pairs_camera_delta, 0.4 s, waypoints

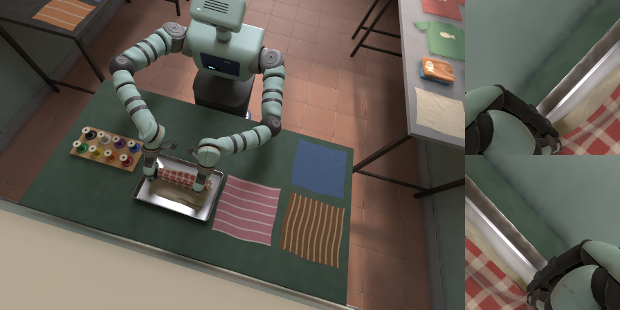R -314 81 914, -7 41 91, -29 86 -42, 0, tips 14 39 102, 19 47 105, 7 46 104. L -134 137 905, -8 41 91, 29 -86 42, 0, tips 16 -36 103, 18 -46 106, 6 -40 102. Base. Camera 1754, 8 -42 -91

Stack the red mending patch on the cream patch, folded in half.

R: position x=-9 y=+30 z=+11 rotation rx=-0.3 ry=+0.0 rz=+0.0 thumb thumb_x=+4 thumb_y=+29 thumb_z=-20 index index_x=-3 index_y=-23 index_z=-13 middle middle_x=-2 middle_y=-11 middle_z=-6 | L: position x=-8 y=+30 z=+10 rotation rx=-0.3 ry=-0.1 rz=+0.0 thumb thumb_x=+3 thumb_y=-34 thumb_z=-22 index index_x=-3 index_y=+27 index_z=-16 middle middle_x=-1 middle_y=+6 middle_z=-4 | base forward=+0 left=+0 turn_left=+0.0
